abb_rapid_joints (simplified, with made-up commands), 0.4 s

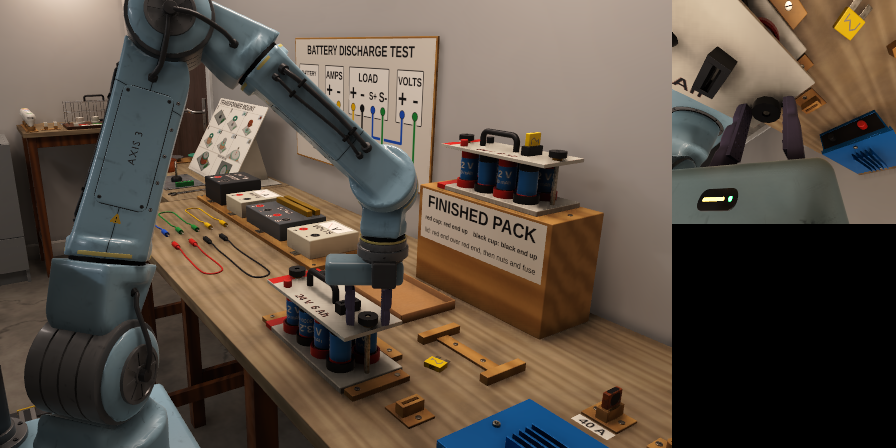R joints -41 20 -58 124 9 55 76, 431 -46 101, 0 0 -100, 84 -54 0, 37. Torso joints 451. Camera -21 -648 467, 51 81 -29, 85 -53 0
MoveAbsJ [-41.0,20.0,-58.0,124.3,8.7,55.0,76.4], v10, fine, tool0;
g_MoveTo 36.9;
Set_torso [451.3];

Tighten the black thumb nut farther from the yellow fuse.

MoveAbsJ [-41.8,19.3,-58.7,123.9,7.5,56.0,77.0], v10, fine, tool0;
